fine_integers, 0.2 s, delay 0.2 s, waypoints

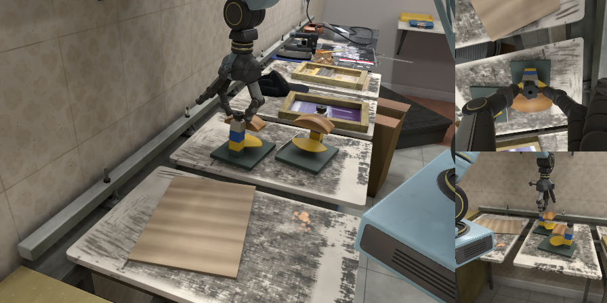R 687 46 165, 0 0 -100, 98 21 0, 43, tips 0 -35 176, 30 122 159, 0 32 178, -30 125 156. Camera -29 752 600, 63 -59 -49, -67 -75 4
68732,4556,16534,19691,24450,7,4314,0,-3466,17587,3034,12202,15940,0,3178,17778,-3034,12511,15649

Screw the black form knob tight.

68732,4554,16534,8787,30158,3,4218,0,-3457,17595,3034,12502,15656,0,3213,17772,-3034,12500,15660
